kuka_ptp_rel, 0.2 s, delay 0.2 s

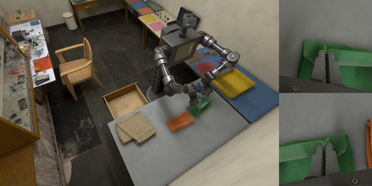R joints 85 23 -114 106 -41 -44 -29, 587 -90 853, 60 22 -77, 19 -97 -13, 4. L joints 92 6 -125 105 -57 -46 10, 569 76 848, 63 -5 -77, 3 -100 9, 4. Torso joints 735. Base. Camera 844 -920 2038, -49 29 -83, 50 87 1

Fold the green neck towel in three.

R: PTP_REL {A1 -1.32, A2 -0.39, A3 -2.40, A4 1.90, A5 3.04, A6 -5.43, A7 -0.68}
R: GRIP(0.0)
L: PTP_REL {A1 -1.77, A2 -3.35, A3 -1.95, A4 0.96, A5 -5.68, A6 -4.02, A7 8.37}
L: GRIP(0.0)
